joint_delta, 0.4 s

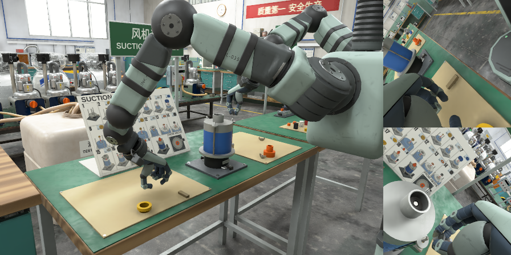R joints 131 12 65 119 71 8 19, 470 -50 207, 3 -1 -100, 99 -9 3, 6, tips 12 30 104, 20 48 105, 6 49 105, -8 36 47. L joints 128 38 -16 93 -29 -48 -113, 414 352 57, 0 0 -100, 4 100 0, 15, tips 14 -20 90, 14 -59 92, 6 -37 63, -8 -34 55. Torso joints 744. Base. Camera -164 769 416, 70 -67 -26, -69 -73 1

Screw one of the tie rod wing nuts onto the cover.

R509478492496488492516494t503515494i498491496m500493497r500500500 L502500499501500499500501t500500500i500500500m500500500r500500500 T499 B500500500
